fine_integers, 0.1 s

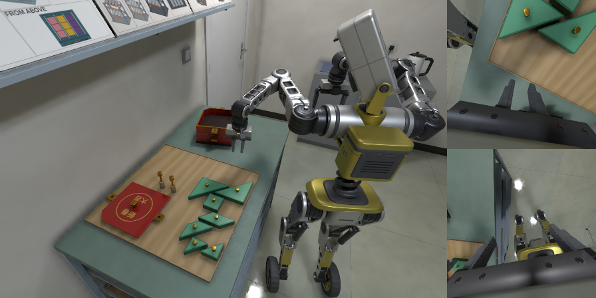R 275 52 1153, 0 0 -100, 0 -100 0, 110. L 121 455 994, 1 1 -100, 9 100 1, 28. Base. Camera -727 479 1664, 78 4 -62, 6 -100 2
27450,5207,115313,-31408,4,4,11000,12113,45484,99377,1478,31326,83,2790,0,0,0

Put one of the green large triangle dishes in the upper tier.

27436,5222,115308,-31415,3,0,11000,6451,45281,99177,1622,31432,4,2790,0,-4,-1
